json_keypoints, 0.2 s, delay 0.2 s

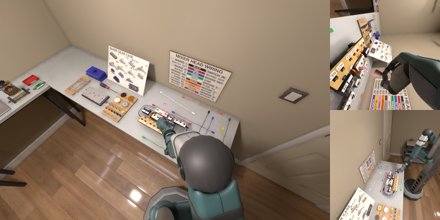R 10 602 216, 38 64 -67, -68 69 27, 0, tips 15 43 108, 19 52 110, 7 46 62. Base. Head 82 58. Camera -49 241 931, 7 52 -85, 99 -14 0
{"arm": {"points": [-35.8, 524.9, 296.0, 16.6, 594.6, 213.1, 3.1, 608.4, 218.5], "thumb": [14.8, 42.6, 107.6], "index": [18.8, 51.9, 109.6], "middle": [6.8, 45.6, 61.9]}, "base": [0.0, 0.0, 0.000], "head": [1.431, 1.014]}

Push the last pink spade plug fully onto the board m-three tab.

{"arm": {"points": [-36.7, 524.9, 296.0, 15.8, 594.7, 213.1, 2.2, 608.4, 218.5], "thumb": [20.0, 57.6, 97.6], "index": [23.0, 35.9, 97.6], "middle": [6.7, 45.6, 61.2]}, "base": [-0.7, 0.0, 0.003]}
